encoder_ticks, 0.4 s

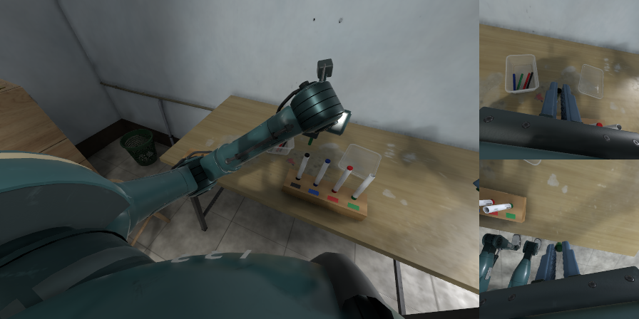R joints 110 52 -103 89 -77 93 -170, 497 -301 222, -1 0 -100, 44 -90 -1, 12. L joints 51 7 -45 112 4 -102 43, 543 30 237, 82 -6 -57, -7 -100 -1, 8. Torso joints 286. Base. Camera 101 36 496, 62 31 -72, 45 -89 0
3304,2639,873,3061,1169,3111,116,12,2625,2129,1538,3325,2098,890,2543,8,286,0,0,2048

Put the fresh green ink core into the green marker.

3304,2640,873,3061,1169,3111,116,0,2669,1994,1463,3233,2074,898,2567,0,286,0,0,2048
